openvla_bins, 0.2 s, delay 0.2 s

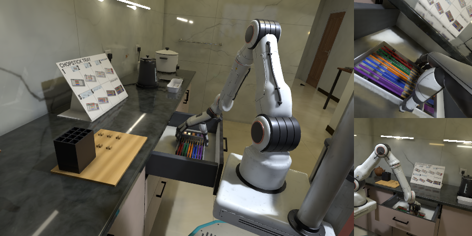R 93 138 1173, -8 91 42, -98 -15 12, 136, tips 21 -12 175, 30 157 171, 6 157 173, -18 156 170, -40 151 143. Base. Camera 1309, 9 -90 -42

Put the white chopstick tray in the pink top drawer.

128 130 129 128 128 128 248 128 128 128 128 128 128 128 128 128 128 128 128 128 128 128 128 128 128
